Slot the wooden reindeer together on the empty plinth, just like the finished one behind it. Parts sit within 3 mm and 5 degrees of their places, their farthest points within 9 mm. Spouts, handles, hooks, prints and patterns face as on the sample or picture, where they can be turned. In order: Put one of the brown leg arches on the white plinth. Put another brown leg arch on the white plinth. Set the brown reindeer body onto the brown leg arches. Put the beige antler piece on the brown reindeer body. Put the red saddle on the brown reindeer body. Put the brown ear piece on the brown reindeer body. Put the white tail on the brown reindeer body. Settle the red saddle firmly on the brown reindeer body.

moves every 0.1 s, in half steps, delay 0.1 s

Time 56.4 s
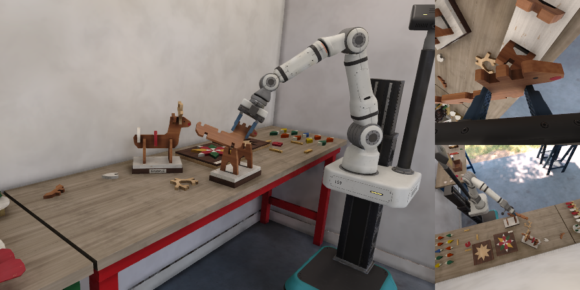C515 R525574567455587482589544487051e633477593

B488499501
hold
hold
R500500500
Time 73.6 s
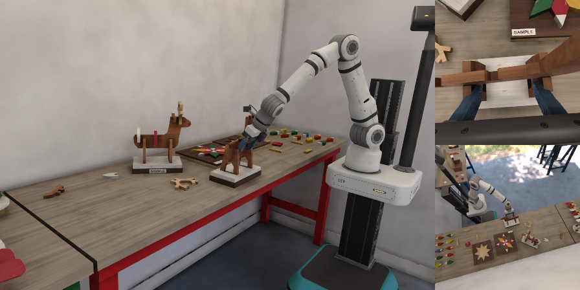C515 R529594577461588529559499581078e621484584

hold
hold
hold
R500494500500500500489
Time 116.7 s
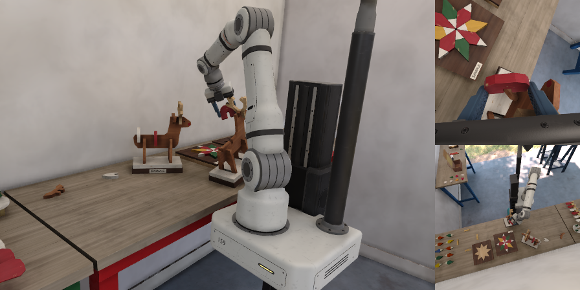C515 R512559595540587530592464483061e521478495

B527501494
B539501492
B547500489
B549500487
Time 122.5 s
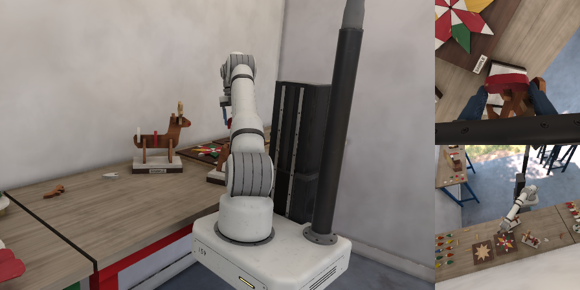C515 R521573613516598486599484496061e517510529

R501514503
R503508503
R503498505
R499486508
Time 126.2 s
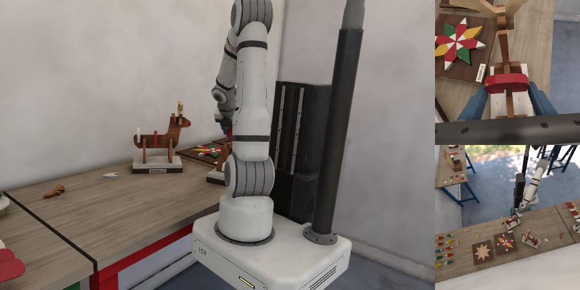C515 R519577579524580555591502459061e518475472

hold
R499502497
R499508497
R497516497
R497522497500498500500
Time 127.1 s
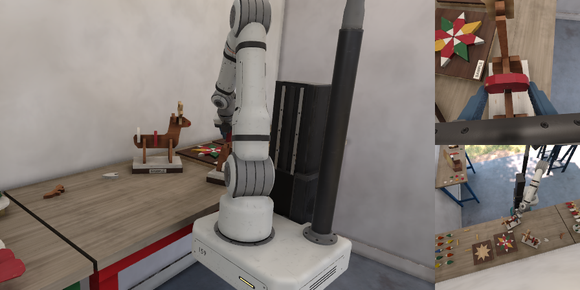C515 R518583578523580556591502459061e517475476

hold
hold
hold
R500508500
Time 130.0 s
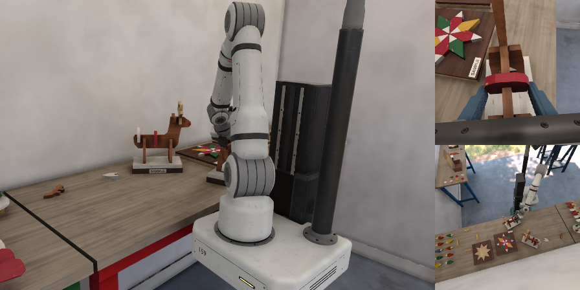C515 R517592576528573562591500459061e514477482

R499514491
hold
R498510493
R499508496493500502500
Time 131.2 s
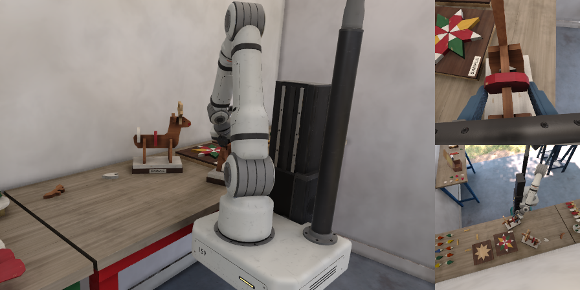C515 R517592576528575560591500458061e514477482

hold
hold
hold
hold
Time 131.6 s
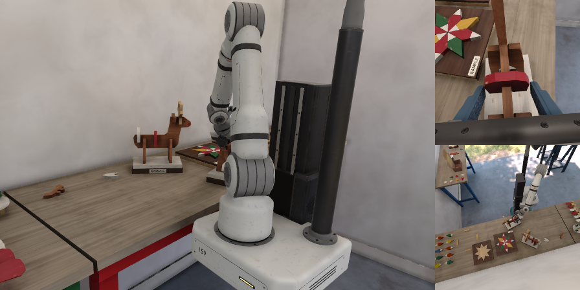C515 R517593576528575560591500458077e514477482

hold
R501498498
R498492493
R494484486
R486472477500498500500
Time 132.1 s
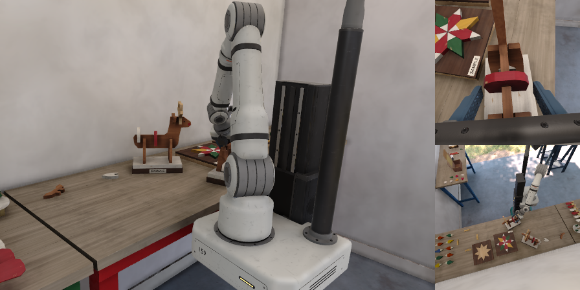C515 R517592575528575560591499458077e515477480

R479460468499496497500
R466456462498492493500
R454460460495488488503
R441470462491482482500
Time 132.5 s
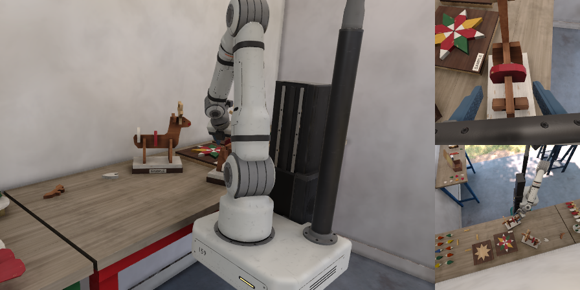C515 R512584569528575560592496462077e515474469

R431476466488478479504
R424482468486474477500
R424486468484472476500
R422492467482470477500
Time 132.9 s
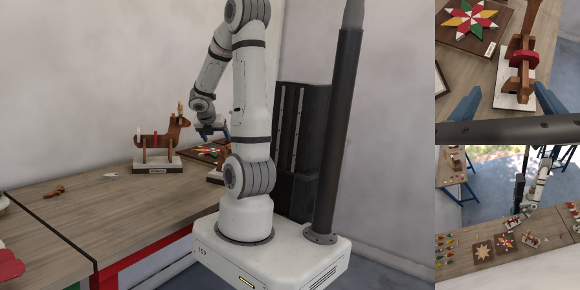C515 R498579562530575559595480478081e513473465

R422494467481472479503
R420500468481472479500
R417502471481472481500
R414506473481470481500
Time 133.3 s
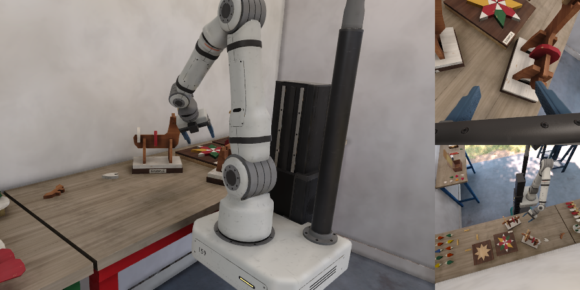C515 R482578555530578555593464500084e509474466

R412508472480470483503
R410512473480470483500
R407516475480470483500
R403520475480470483500
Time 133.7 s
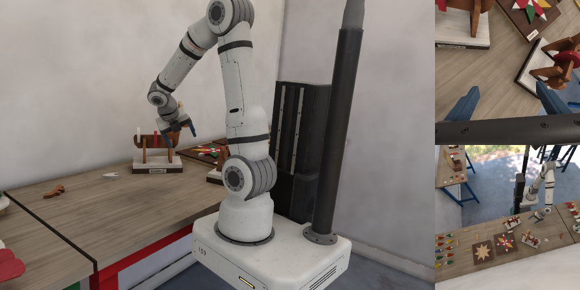C515 R464580550529581551586455524087e500476470

R401522475480470483503
R397524474480470483500
R397526474481470481500
R395528473481470481500
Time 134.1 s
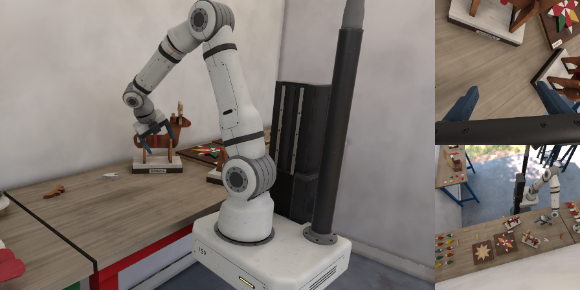C515 R444585545529584545572450547090e487481475

R396530471483470482503
R398530470482470484500
R400530470482468484500
R402528473482468484500
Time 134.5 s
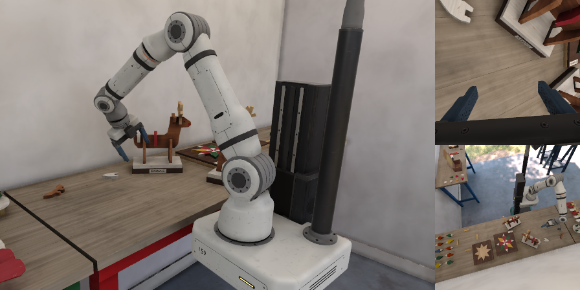C515 R424591539531586541554449567093e472490477

R402528471482468484500
R407526470482470484500
R410526473481470486503
R414524475481468488500
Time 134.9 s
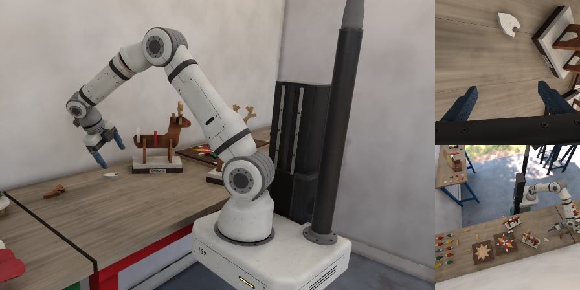C515 R404596533533587537531453583093e458501478

R417524476479468487500
R424524476478468489500
R425524478478468489500
R431522478478468491500
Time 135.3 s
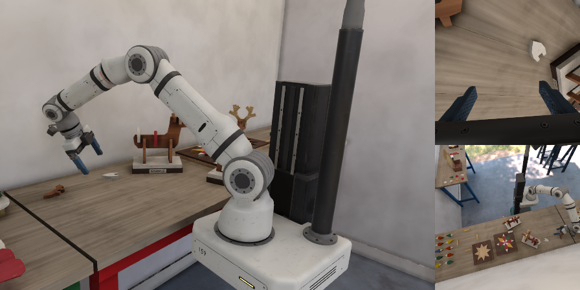C515 R386602528533589530505466594096e447512479

R433522479477468493500
R440522479478468495500
R442522479478468497500
R446522479478468497500
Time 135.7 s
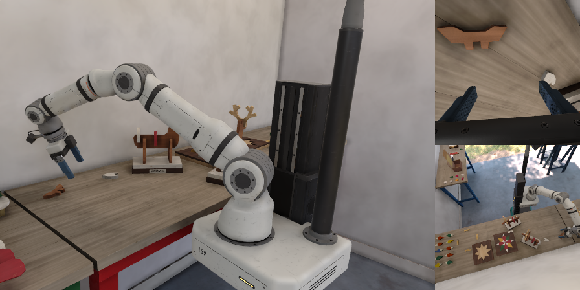C515 R375605524532592524485480597096e439524480

R450522480478468497500
R456520480480470498500
R464516482482474498500
R475512488487480500500
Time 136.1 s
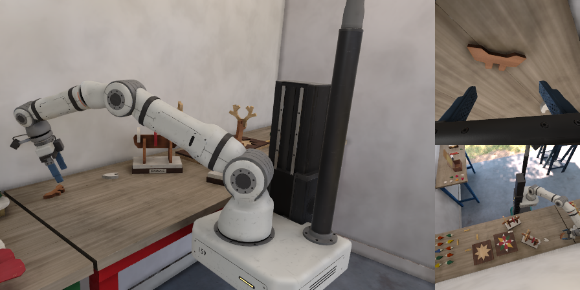C515 R365610520529594517464495593096e434535480

R484508491492488499500
R491502495496494501500
hold
hold
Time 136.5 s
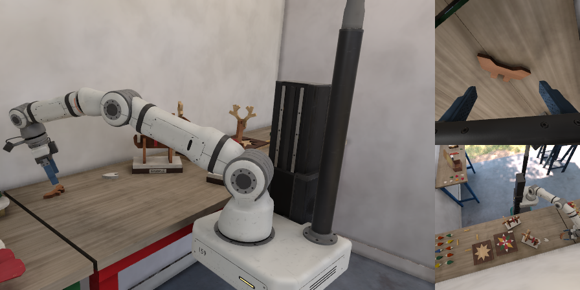C515 R362611518528595514457500590096e432539481

hold
hold
R503508505
R506518508
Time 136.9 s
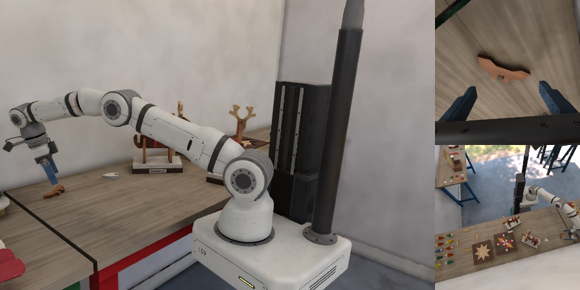C515 R362611519528595514457500590096e433539481

R510536514
R512546514500502500500
R511548512
R505540506
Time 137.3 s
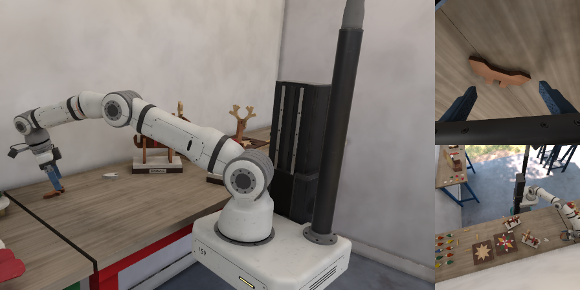C515 R364619521528595513458500591096e433540482

R501528503
R500516500
hold
hold
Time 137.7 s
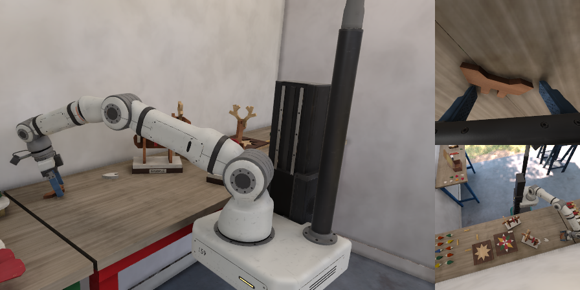C515 R365623521528595513458500591096e432542483

R500500500500500500460
R500500500498500499460
R500500500498500499460
R500500500500500500460
R500500500500500500460
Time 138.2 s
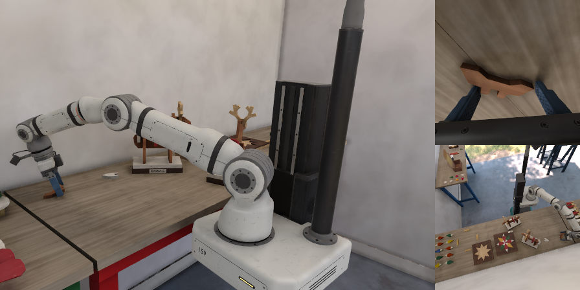C515 R364624521528595513458500591079e432542483

R500500500500500500490
R500498500500500500490
R500496500500500500490
R500490500
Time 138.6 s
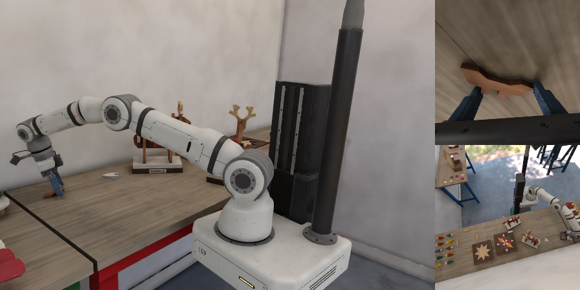C515 R364623521528595513458500591078e432542483

R500480500
R502468501
R500458500
R500456500
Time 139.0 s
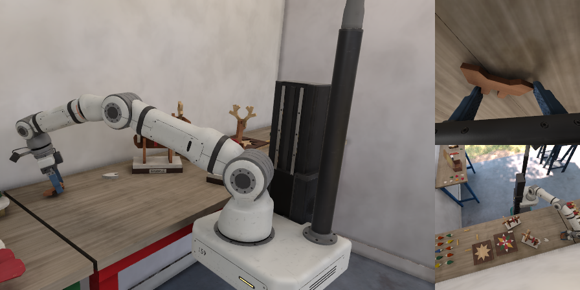C515 R365619521528595513458500591078e433540483

R500464500
R500474500
hold
R500496500
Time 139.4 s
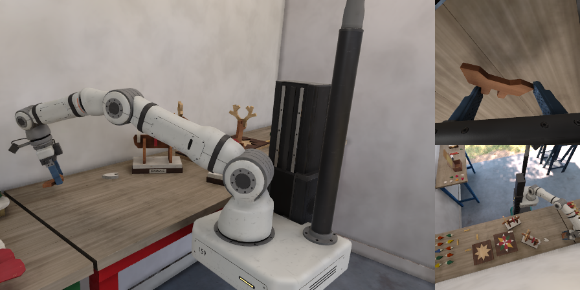C515 R364612521528595513458500591078e433538482

hold
hold
R509494505504504499500
R520486510507508498500
R538474518513514498500
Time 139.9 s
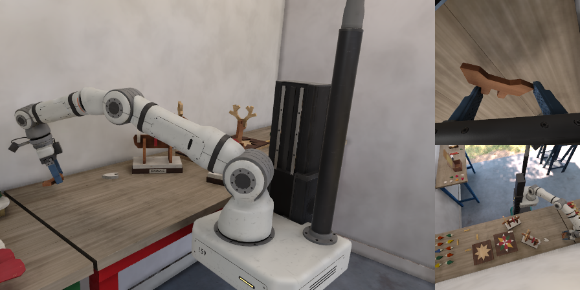C515 R365612522529595514459499591078e434535482

R555464526518520497500
R570454531524526497500
R581448536527528496500
R589448537528528498500
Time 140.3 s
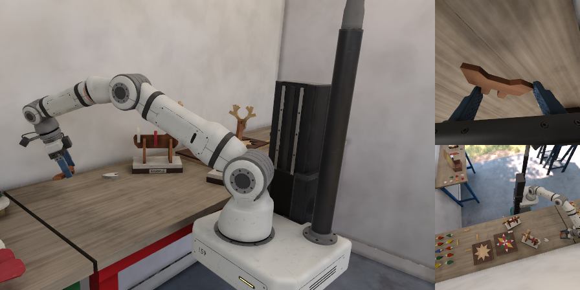C515 R377604527533592522473487595078e442521482

R593448538527528500500
R596446535529528503500
R597446537528528505500
R597448537529526509500
